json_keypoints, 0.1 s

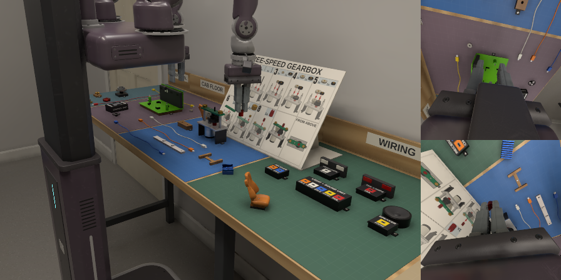R 289 -229 157, -1 -1 -100, -92 38 0, 9. L 352 237 152, 1 -1 -100, -100 0 -1, 30. Base. Camera -404 -1040 464, 55 76 -36, 81 -58 1
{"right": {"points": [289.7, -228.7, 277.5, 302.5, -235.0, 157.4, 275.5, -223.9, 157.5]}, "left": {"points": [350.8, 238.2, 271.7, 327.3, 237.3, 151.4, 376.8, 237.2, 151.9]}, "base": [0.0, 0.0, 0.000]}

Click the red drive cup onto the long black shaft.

{"right": {"points": [300.8, -174.6, 277.7, 309.3, -179.3, 157.7, 290.5, -171.4, 157.8]}, "left": {"points": [352.8, 239.1, 272.1, 329.3, 238.7, 151.8, 378.8, 238.8, 152.4]}, "base": [0.1, -0.1, 0.000]}
